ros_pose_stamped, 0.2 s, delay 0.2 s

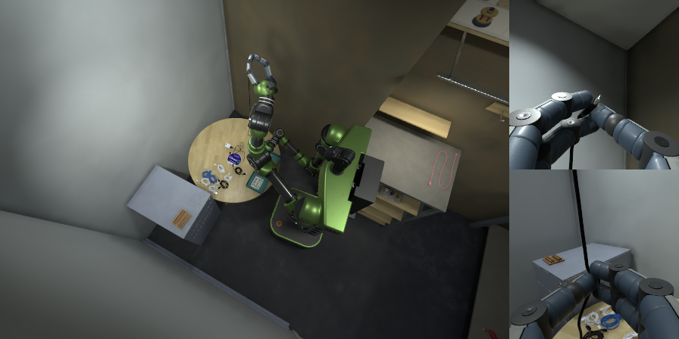R 526 -148 384, 75 66 1, 66 -75 0, 0, tips 0 -5 146, 12 5 147, -12 5 147. L 510 -116 1273, 64 -50 59, -62 -79 1, 0, tips 0 4 144, 12 -10 147, -12 -1 144. Base. Camera 245 548 1984, 13 -34 -93, -93 -38 1
right_pose: {position: {x: 0.5262, y: -0.1484, z: 0.3835}, orientation: {x: -0.658, y: -0.248, z: -0.666, w: 0.249}}
right_gripper: {position: 0.0000}
right_thumb: {thumb_x: 0.0000, thumb_y: -0.0050, thumb_z: 0.1460}
right_index: {index_x: 0.0115, index_y: 0.0046, index_z: 0.1471}
right_middle: {middle_x: -0.0115, middle_y: 0.0046, middle_z: 0.1470}
left_pose: {position: {x: 0.5105, y: -0.1160, z: 1.2729}, orientation: {x: 0.431, y: -0.145, z: 0.841, w: 0.292}}
left_gripper: {position: 0.0000}
left_thumb: {thumb_x: 0.0000, thumb_y: 0.0043, thumb_z: 0.1441}
left_index: {index_x: 0.0115, index_y: -0.0099, index_z: 0.1467}
left_middle: {middle_x: -0.0115, middle_y: -0.0006, middle_z: 0.1442}
base: {forward: 0.0000, left: 0.0000, turn_left: 0.000}

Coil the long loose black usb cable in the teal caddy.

right_pose: {position: {x: 0.5258, y: -0.1482, z: 0.3524}, orientation: {x: -0.660, y: -0.249, z: -0.664, w: 0.248}}
right_thumb: {thumb_x: 0.0000, thumb_y: 0.0093, thumb_z: 0.1388}
right_index: {index_x: 0.0115, index_y: -0.0063, index_z: 0.1420}
right_middle: {middle_x: -0.0115, middle_y: -0.0063, middle_z: 0.1417}
left_pose: {position: {x: 0.5104, y: -0.1160, z: 1.2743}, orientation: {x: 0.429, y: -0.146, z: 0.842, w: 0.292}}
left_thumb: {thumb_x: 0.0000, thumb_y: -0.0060, thumb_z: 0.1390}
left_index: {index_x: 0.0115, index_y: 0.0003, index_z: 0.1416}
left_middle: {middle_x: -0.0115, middle_y: 0.0038, middle_z: 0.1417}
